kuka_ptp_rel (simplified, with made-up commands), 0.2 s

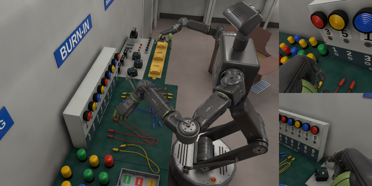R joints -4 70 16 110 106 -52 -2, 446 -325 235, 13 55 -83, 92 25 31, 72, tips 15 -12 123, 16 105 124, 6 44 75, -10 40 66, -21 39 60. L joints 68 57 -67 104 40 -89 103, 555 331 165, 22 -15 -96, -57 -82 0, 8, tips 18 -30 106, 18 -63 108, 6 -44 75, -10 -40 66, -22 -39 59. Torso joints 404. Base. Camera 282 1063 1030, 17 -72 -67, -97 -24 1

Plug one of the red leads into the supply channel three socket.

R: GRIP(71.9)
L: PTP_REL {A1 -2.26, A2 -3.92, A3 -0.66, A4 -4.01, A5 -4.63, A6 -1.56, A7 8.01}
L: GRIP(9.7)
L: SET_little({little_x -0.7, little_y -0.2, little_z 1.0})
